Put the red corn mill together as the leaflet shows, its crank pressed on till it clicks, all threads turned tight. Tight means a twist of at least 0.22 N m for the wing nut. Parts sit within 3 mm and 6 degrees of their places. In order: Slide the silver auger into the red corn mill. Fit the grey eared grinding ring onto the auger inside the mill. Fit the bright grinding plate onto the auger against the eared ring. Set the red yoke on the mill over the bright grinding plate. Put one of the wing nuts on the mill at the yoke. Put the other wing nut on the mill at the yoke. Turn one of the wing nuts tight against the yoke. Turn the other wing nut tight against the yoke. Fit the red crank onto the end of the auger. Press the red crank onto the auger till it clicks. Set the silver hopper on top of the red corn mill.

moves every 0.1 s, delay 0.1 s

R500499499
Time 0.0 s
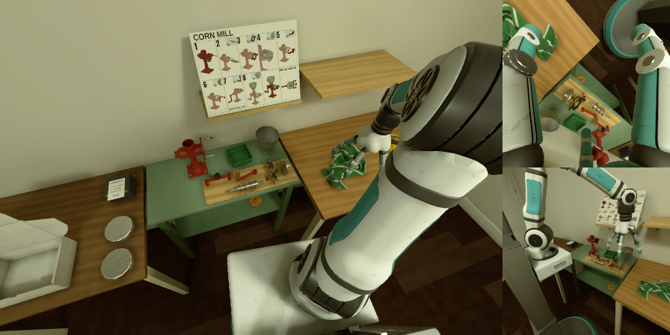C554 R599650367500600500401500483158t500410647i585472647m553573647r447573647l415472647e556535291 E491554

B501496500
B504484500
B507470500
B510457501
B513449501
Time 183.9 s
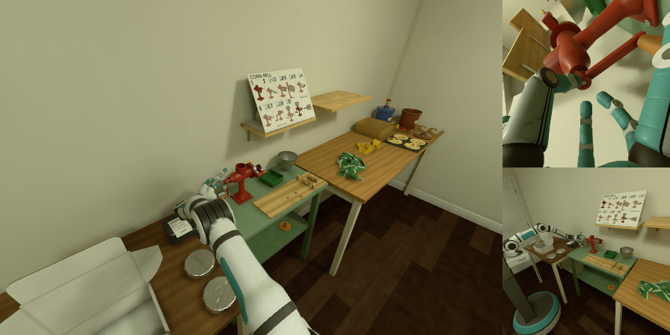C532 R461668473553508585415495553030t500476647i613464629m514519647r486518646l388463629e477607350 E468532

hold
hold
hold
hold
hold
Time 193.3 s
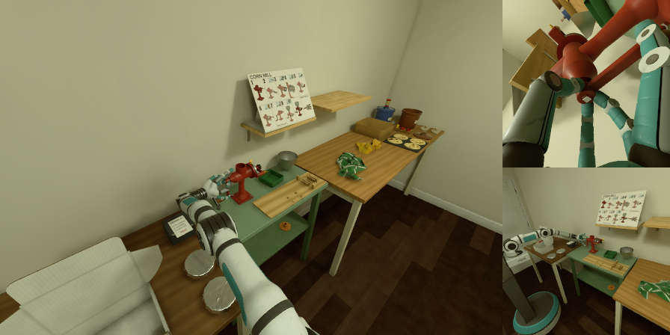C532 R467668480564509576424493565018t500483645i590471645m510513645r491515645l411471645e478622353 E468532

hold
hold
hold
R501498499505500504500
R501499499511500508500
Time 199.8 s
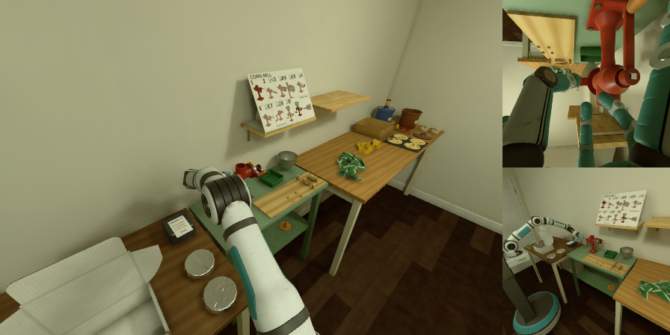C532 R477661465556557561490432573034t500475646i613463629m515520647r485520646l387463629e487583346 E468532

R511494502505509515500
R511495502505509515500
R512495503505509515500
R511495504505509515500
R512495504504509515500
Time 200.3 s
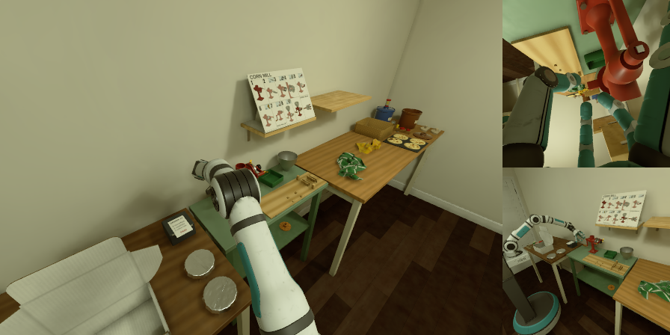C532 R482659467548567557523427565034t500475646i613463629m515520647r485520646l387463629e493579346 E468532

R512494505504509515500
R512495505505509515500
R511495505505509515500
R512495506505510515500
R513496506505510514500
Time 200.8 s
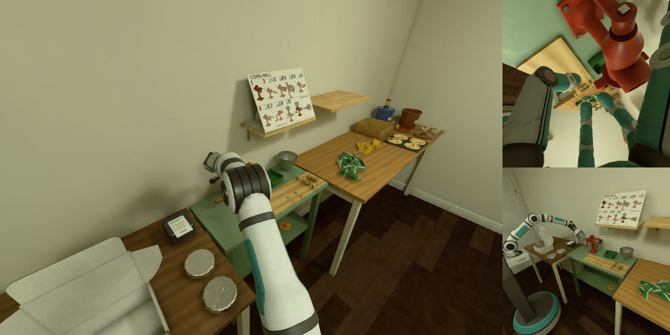C532 R488657470537574556554434552034t500475646i613463629m515520647r485520646l387463629e499575346 E468532

R513496506505509514500
R512496506505509515500
R513496507505510515500
R514497507505510515500
R514497507505509515500
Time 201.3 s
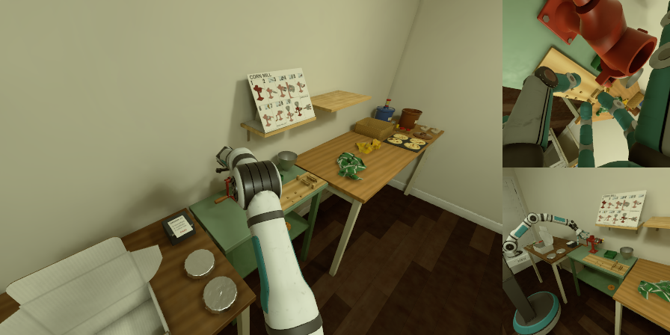C532 R494656474527578557579449533034t500475646i613463629m515520647r485520646l387463629e505573346 E468532

R513497506505508514500
R513497505505508514500
R512496505504508513500
R511496505504507511500
R508498504504505509500
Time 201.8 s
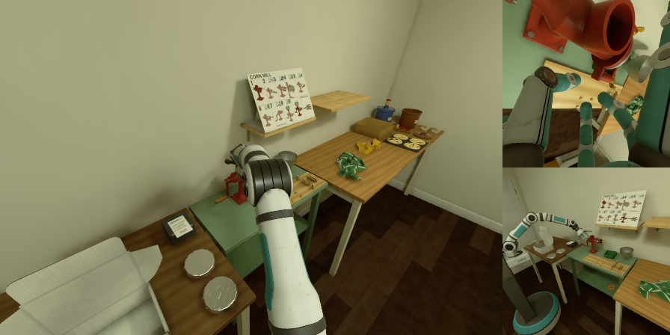C532 R500654478515578560594470516034t500475646i613463629m515520647r485520646l387463629e511571346 E468532

R507498502503504508500
R505498501502503505500
R502498500502501502500
hold
R501499499500500500500
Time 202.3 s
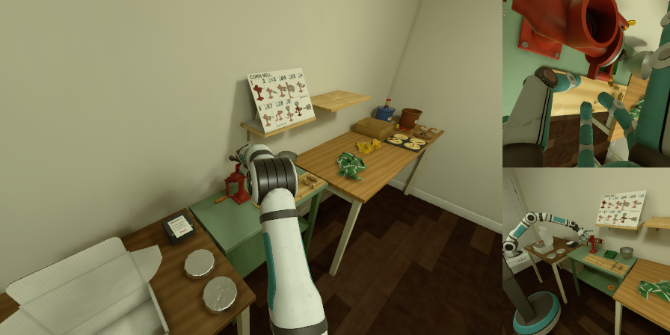C532 R502654480511577563597479509034t500475646i613463629m515520647r485520646l387463629e513570346 E468532

R501499499
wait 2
R500499499
R499499499
hold
R499499498
hold
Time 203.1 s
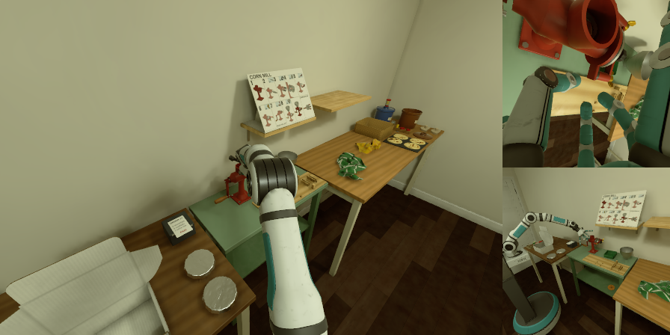C532 R502654480511577563597479509034t500475646i613463629m515520647r485520646l387463629e513570346 E468532

R500499499
hold
B501495500
B502487500
B503478500
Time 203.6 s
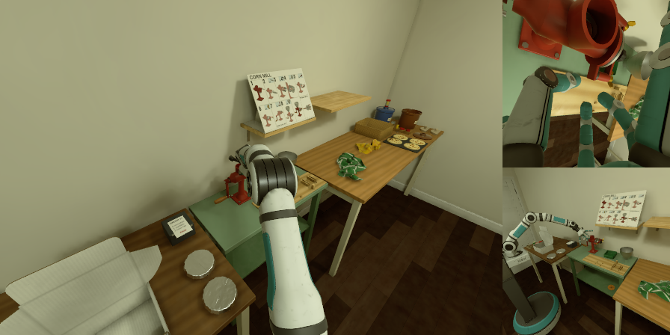C532 R502654480511577563597478509034t500475646i613463629m515520647r485520646l387463629e513570346 E468532

B503469500
B504461500
B506454500
B507448500
B507442500
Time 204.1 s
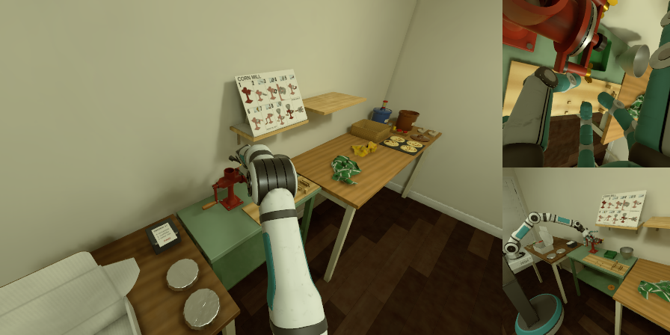C532 R502654480511577563597479509034t500475646i613463629m515520647r485520646l387463629e511570345 E468532

B507438500
B508435499
B508433499
B509432500
B509433500
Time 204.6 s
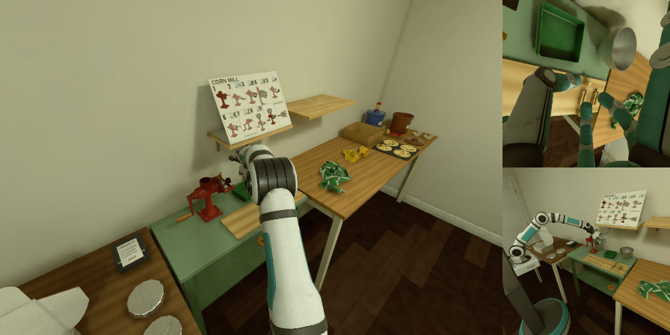C532 R502654480511577563597479509034t500475646i613463629m515520647r485520646l387463629e510570344 E468532

B508435500
B507438500
B507441500
B507446500
B506453500
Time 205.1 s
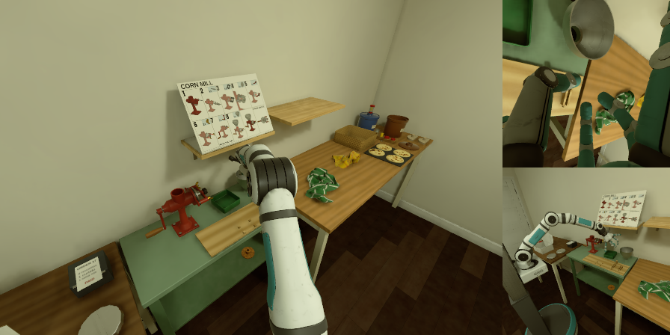C532 R502654480511577563597479509034t500475646i613463629m515520647r485520646l387463629e510570344 E468532

B505460499
B504468499
B503476500
B502485500
B500493500
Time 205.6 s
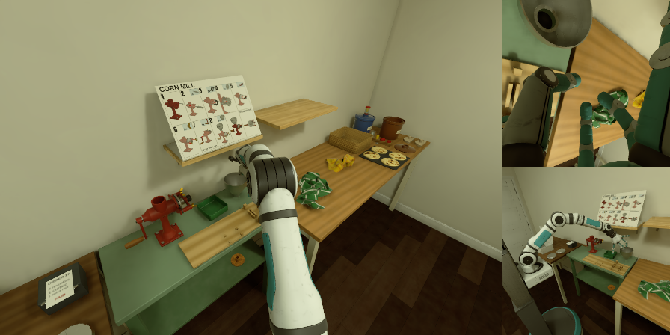C532 R502654479511577563597479509034t500475646i613463629m515520647r485520646l387463629e512570345 E468532

hold
hold
hold
hold
hold
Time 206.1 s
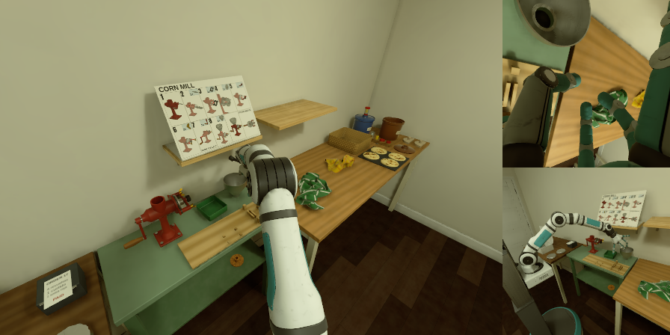C532 R502654480511577563597479509034t500475646i613463629m515520647r485520646l387463629e513570346 E468532

hold
hold
R497505502500502502500
R493512506501505504500
R490518509501507506500
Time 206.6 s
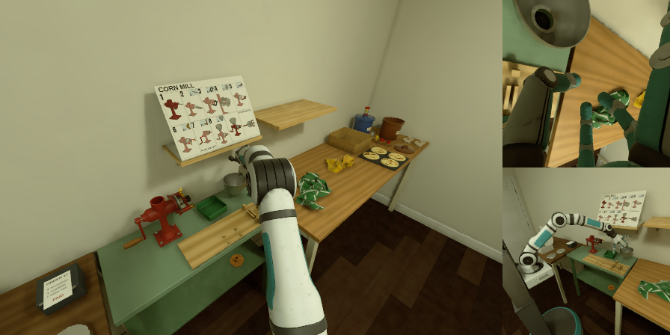C532 R501656481511577562598481507034t500475646i613463629m515520647r485520646l387463629e513571347 E468532

R488520511501508507500
R488522511502509507500
R488522511502509507500
R489520510502508507500
R491517508502507506500
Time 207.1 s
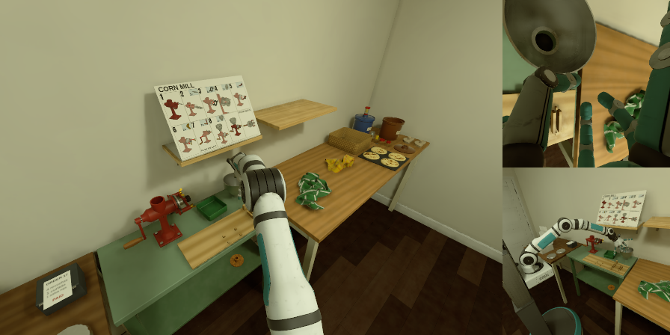C532 R494668487511577562599494490034t500475646i613463629m515520647r485520646l387463629e509582354 E468532

R493513506502505504500
R494509505501504503500
R497505502
hold
R501498499501500501500
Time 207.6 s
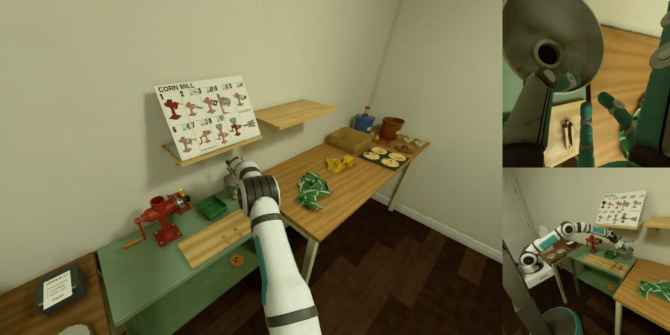C532 R491674490511577563598500483034t500475646i613463629m515520647r485520646l387463629e507590357 E468532

hold
R501499499500500500500
hold
R500500500
R502505504
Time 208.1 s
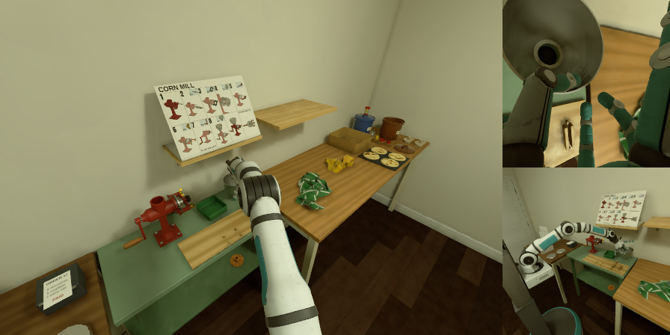C532 R491674490511577563598500482034t500475646i613463629m515520647r485520646l387463629e507590357 E468532

R504510509
R505513511
R504513511
R504511509
R503507506
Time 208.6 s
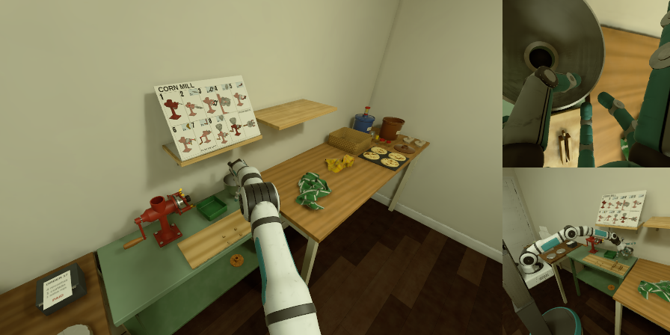C532 R493681496511577563598500482034t500475646i613463629m515520647r485520646l387463629e507599361 E468532

R502503502
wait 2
Rt500501500m499499500r501499500
Rt500505500m497496500r503496500
hold
Rt500505500m497496500r503496500
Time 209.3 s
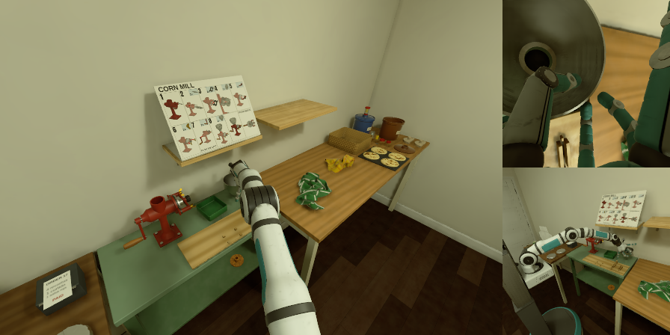C532 R494682497511577563598500482032t500476646i613463629m514520647r486520647l387463629e508602362 E468532

Rt500505500m497496500r503496500
Rt500505500m497496500r503496500
Rt500505500m497496500r503496500
Rt500505500m497495500r503496500
Rt500505500m497495500r503496500
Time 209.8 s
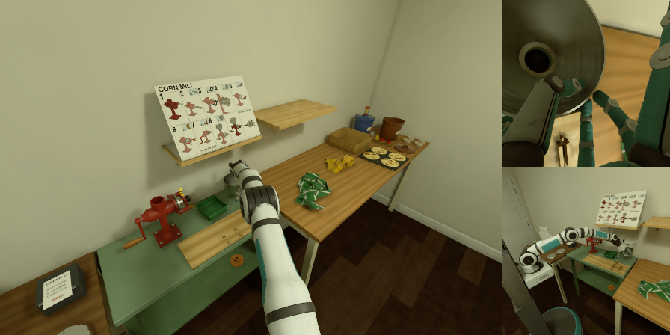C532 R494682497511577563598500482017t500484647i613463629m510514647r490514647l387463629e508602362 E468532

Rt500505500m497495500r503495500
Rt500505500m496495500r503495500
Rt500505500m496495500r504495500
Rt500506499m495494501r505494501
Rt500506496i499500501m493492498r507492498
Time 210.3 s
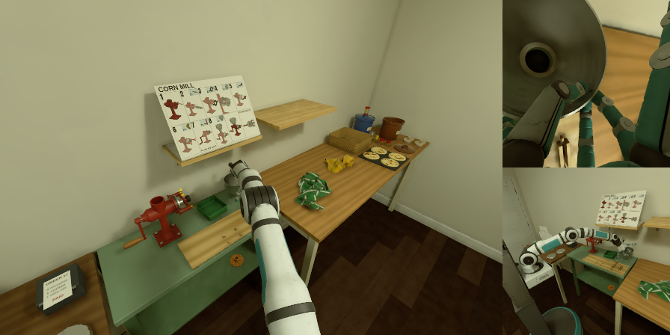C532 R494682497511577563598500482004t500491647i613463629m507508648r493508648l387463629e508602362 E468532

Rt500518487i497501503m488485487r511486487l504502504
Rt500528477i494502505m482478475r517478476l506502505
Rt500531473i493503506m481477472r519477473l506502505
R500496499501502501500t500530475i494502505m481476474r519476475l506502505
R500493499501504503500t500529477i494502505m481476476r518476477l506502505
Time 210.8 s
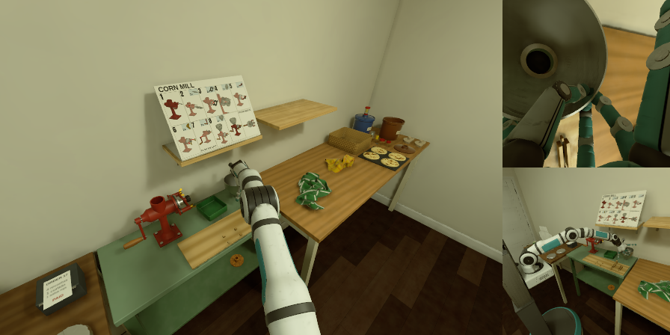C532 R494682497511577563598500482000t500494645i608465634m505506647r494506647l392465634e508602362 E468532

R500491499502506506500i494502505l506502505
R501488498502508508500i494502504l506502504
R500484495502509510500t500529476i495502503l506502504
R498479489502510511500
R494476474499507508500i495502503l505502503
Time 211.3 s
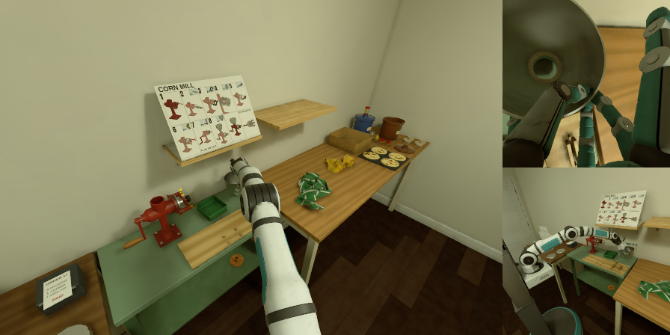C532 R493678496510576564595512470000t500494645i599468640m506505647r495507647l401468640e508598361 E468532

R489474461497503503500i494502503r516475477
R487475454497499500500
R486478452497496498500i495501502l503501502
R486479452497494497500i496501502l503501501
R485480453497493497500
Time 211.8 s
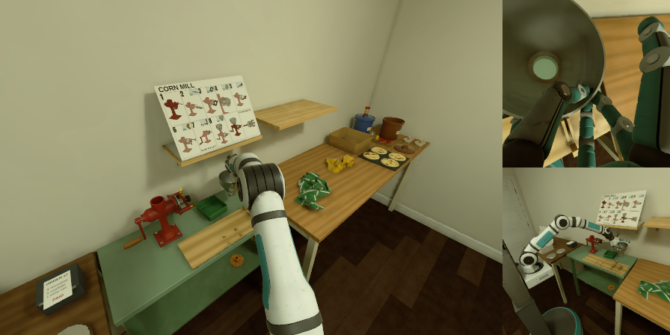C532 R488665477508579561593517466000t500494645i592470644m506505647r495507647l406470643e507574348 E468532

R485480453498492496500
R483480453498491496500t500529475m480477477l503501501
R482480453499491496500
R482480454499491496500
R481480454500490496500
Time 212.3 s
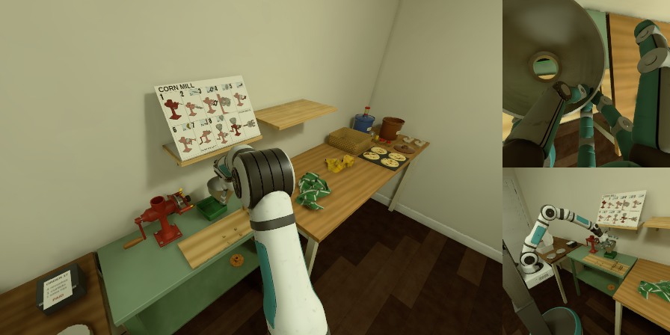C532 R479655451505580560598509480000t500494645i589471645m506506647r495507647l410471645e507556329 E468532

R480480455501489497500
R478479457501489497500
R476478458501489497500
R474478460502489497500t501529475r515474477
R472477462502489498500
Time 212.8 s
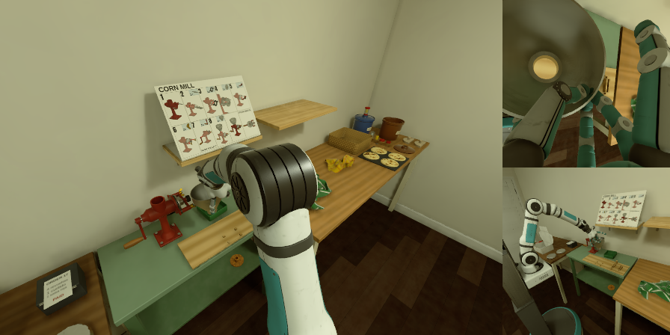C532 R467644427498578562600502500000t500494645i589471645m506506647r495507647l411471645e510545309 E468532

R469476466502489498500
R466475470503491499500
R463475477503493500500
R460474484502495501500
R458473495501500503500
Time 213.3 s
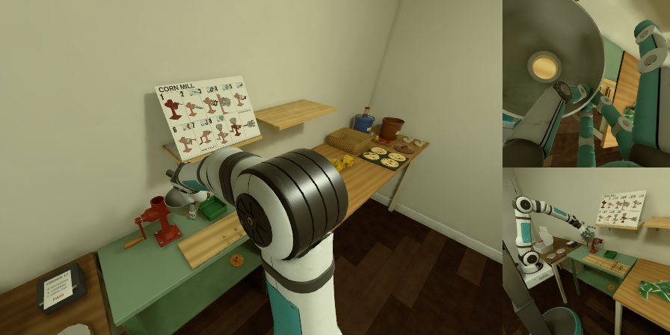C532 R449631410490575565598498518000t500494645i589471645m506506647r495507647l411471645e513541297 E468532

R457475506500504504500
R459479516498507506500t501530474
R463482523498510507500
R470487527498511507500
R476493526498510507500
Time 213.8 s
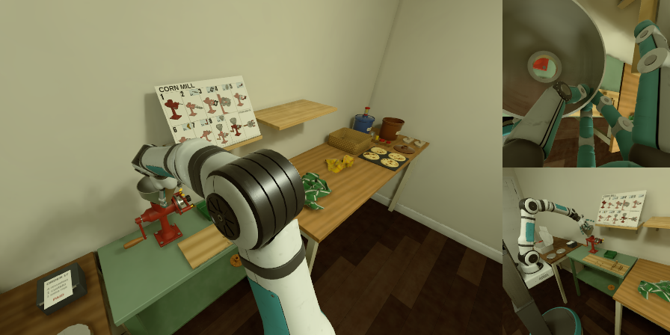C532 R426619414490575565599505509000t500494645i589471645m506506647r495507647l411471645e502545304 E468532

R483501522498509507500
R489507517499507506500
R495511509500504504500
R499511503t501530474m480478478r514474478
R501506500
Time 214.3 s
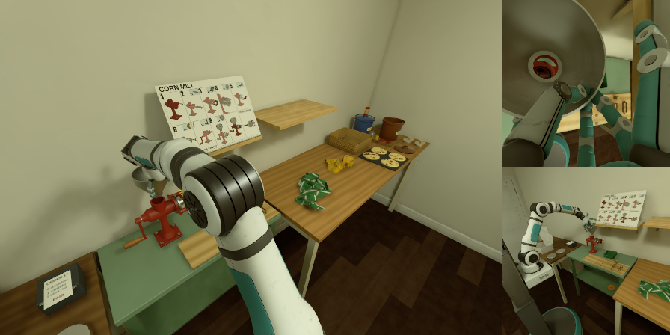C532 R416621425493577564599515493000t500494645i589471645m506506647r495507647l411471645e492553314 E468532

hold
hold
Rt501530474
Rt501530474
R503498500t501530474
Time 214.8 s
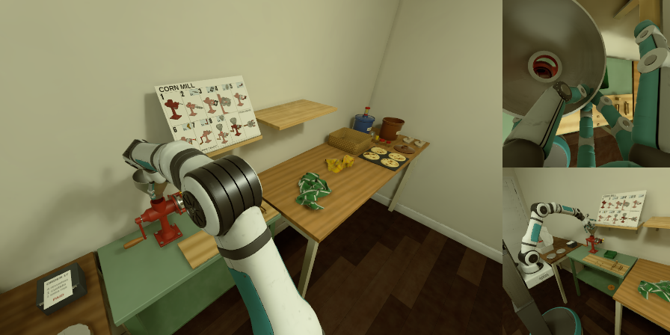C532 R416623425492576564599515493000t500494645i589471645m506506647r495507647l411471645e491553314 E468532

R504498500t501530474
Rt501530474
Rt501530474
Rt501530474
R501499499500500500500t501530474
R499499497499500498500t502530474
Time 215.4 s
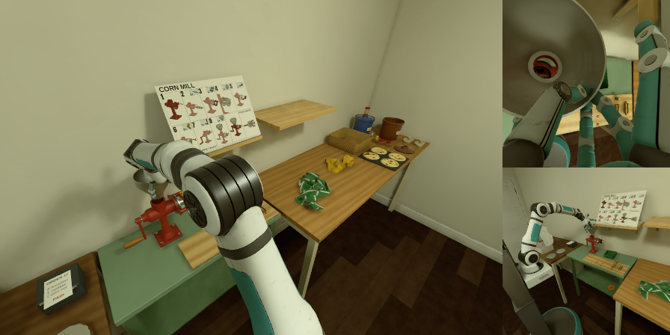C532 R417623425492576564599515493000t500494645i589471645m506506647r495507647l411471645e492553314 E468532

R497500495498500495500t502530474r513473478
R496501494498500494500t502530473
R496501494498500495500t502530473
Rt502530473
Rt502530474m480478478
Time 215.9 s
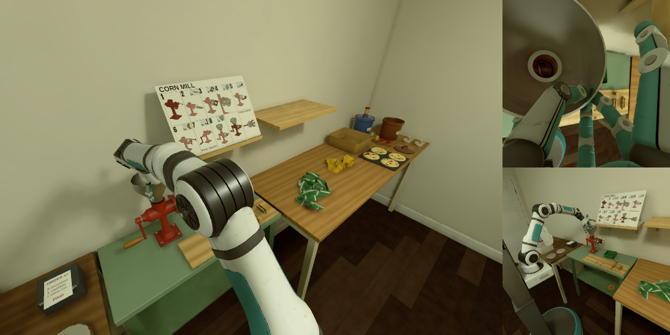C532 R414624423499579562600506493000t500494645i589471645m505506647r495507647l411471645e489555315 E468532

R502499499t502530473
Rt502530473
Rt502530473
Rt502530473
R501499499500500499500t502530473
Rt502530473
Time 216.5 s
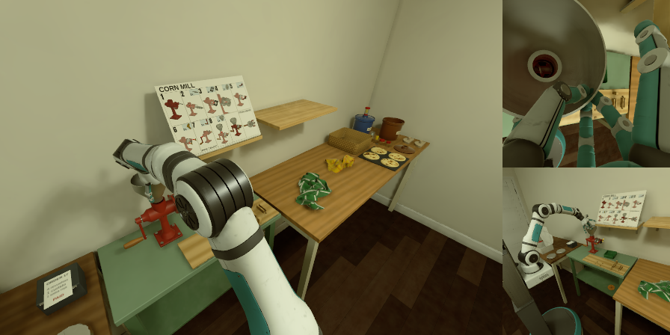C532 R414624423499579562600506493000t500494645i589471645m505506647r495507647l411471645e488555315 E468532

R501501499500500499500t502530473
R502501499t502530473
R502502499t502530473
R502501499t502530473
R502502500t502530473
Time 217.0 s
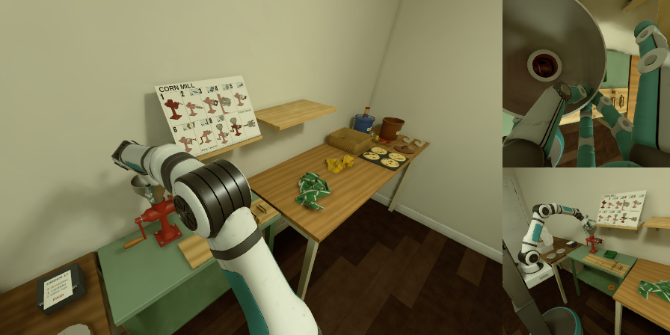C532 R414625422501579561600504493000t500494645i589471645m505506647r495507647l411471645e487556316 E468532

R502502500500500502500t502530473
R503502499t502530473
R503501499501500502500t502530473m480479478
R503502499501500503500t502530473
R503503499t502530473
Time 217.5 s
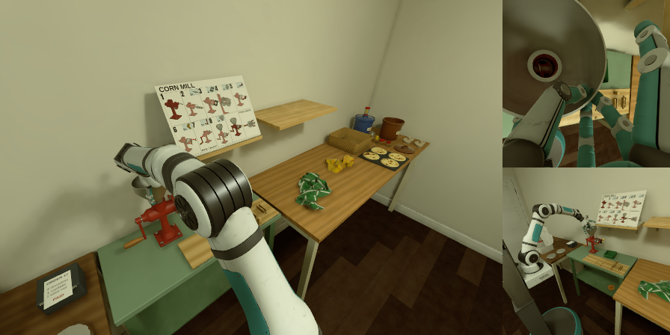C532 R415627422500579562600506493000t500494645i589471645m505506647r495507647l411471645e488555315 E468532

R502501500500500502500t502530473
Rt502530473
Rt502531473m480479479
Rt502531473
Rt502531473
R502500499t502530473
R503503499501500502500t502531473
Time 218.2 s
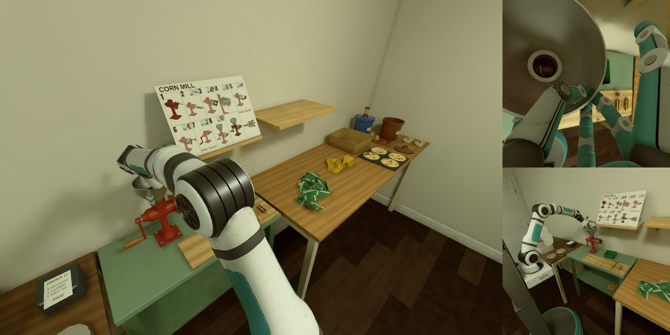C532 R415628422498578562599508493000t500494645i589471645m505506647r495507647l411471645e489555315 E468532

R503505499t502531473
R503505499501500502500t502531473
R503505499501500502500t502531473
R503505499501500502500t502531473
R503503499500500502500t502531473
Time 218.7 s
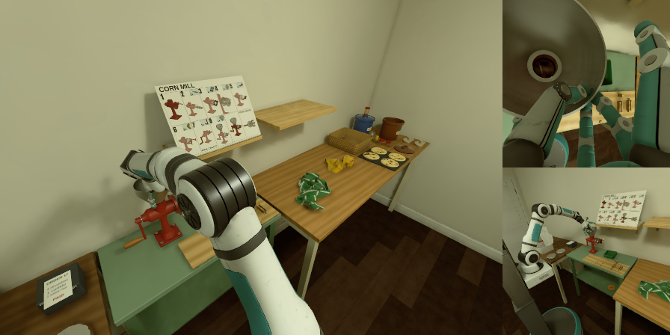C532 R415631422496578563599511493000t500495645i589471645m505506647r495507647l411471645e489554315 E468532

Rt502530473
Rt502531473
Rt502531473r513472478
Rt502531473
R502499500t502531473
Rt502531473
Rt502531473r513472477
Rt502531473
Rt502531473
Rt502531472
Rt502531472
Rm481479479r512472477
Rt500523482m487485486r510480485
Rt500507496m497495497r501493497
Rt500499500m502500500r498500500
R502499500500500500500m502500500r497500500
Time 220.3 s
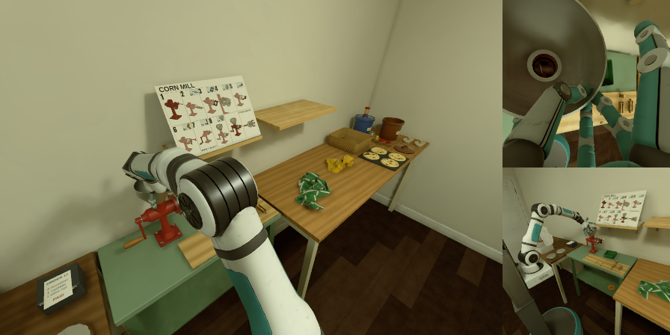C532 R416632422495578563599512493000t500494645i589471645m506507647r494508648l411471645e490554315 E468532

Rt500500499m502501499r497500499
Rt500500499m501501499r498500499
Rt500498499m502503500r497502500
Rt500493500i509497495m504506500r495506500l491497495
Rt500489500i513496492m504507500r495507499l484495491
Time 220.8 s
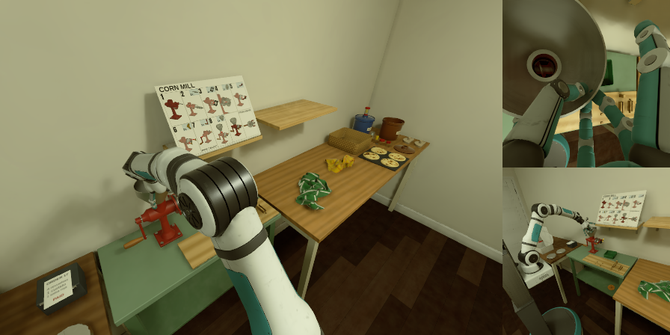C532 R416632422495578563599512493006t500491645i589471645m509508647r492510647l411471645e490554315 E468532

Rt500491501i516495490m502505499r498505499l486495492
Rt500496501i513496491r500502500l488496492
Rt500500501i510497493l490497492
R501497499i508498494m499500500r501499500l492497493
R501492499i505498496
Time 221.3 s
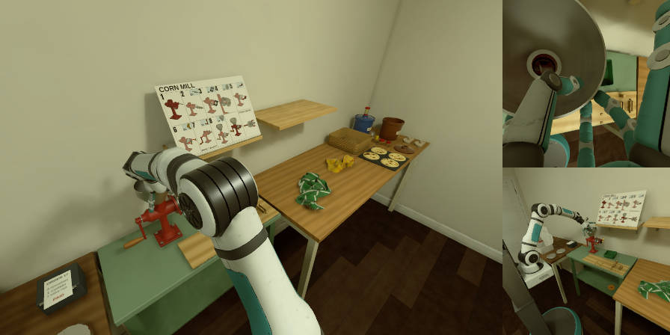C532 R416632422495578563599512493022t500481646i608465634m511514646r488515647l393465634e490554315 E468532

R501486498l497499497
R501478495
R503472489
R508474476
R513480465
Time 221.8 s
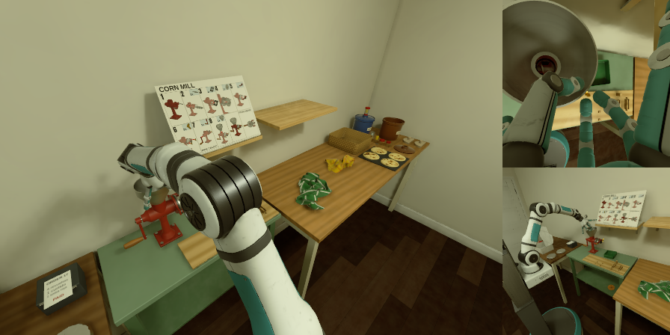C532 R416623420495577563599512493020t500482647i612463630m511514646r489515647l388464629e492552312 E468532

R516486461
R519492460
R519494461
R518494463
R515494467
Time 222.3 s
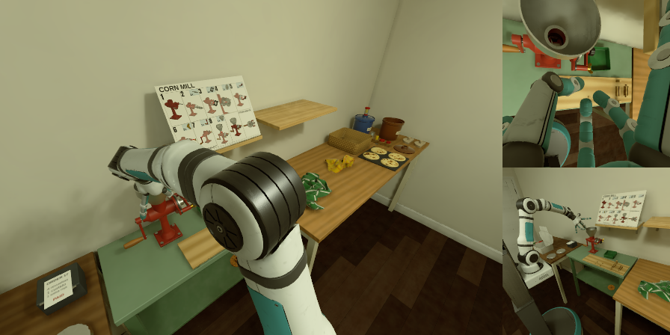C532 R424616399495577563599512493020t500482647i612463630m511514646r489515647l387464629e504543297 E468532

R513495473
R511496478
R509497484
R505498492
hold
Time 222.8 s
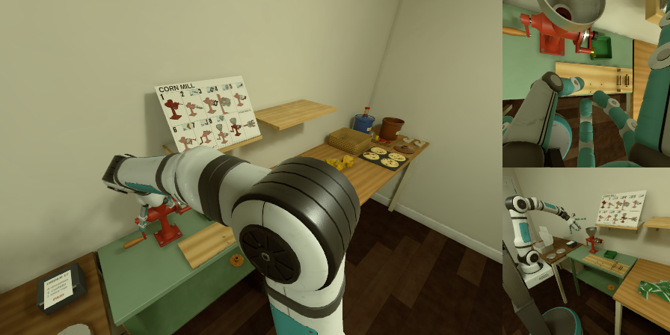C532 R430614385495577563599512493020t500482647i612463630m511514646r489515647l387464629e514540289 E468532

hold
hold
R503499500500501500500
R510501503500502500500
R519504507499503499500
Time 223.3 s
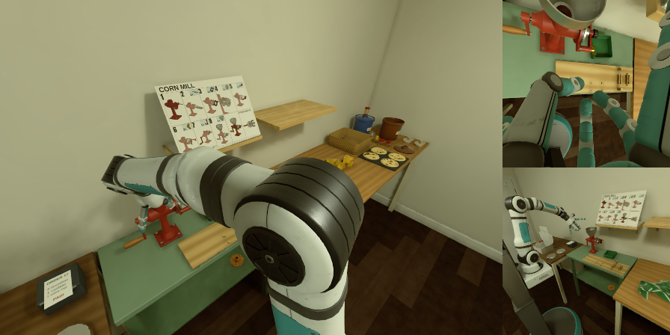C532 R431614385495577563599512493020t500482647i612463630m511514646r489515647l387464629e514540288 E468532

R527507510499505499500
R533509513499507499500
R538510515498508498500
R542511517498509497500
R545512518498509497500
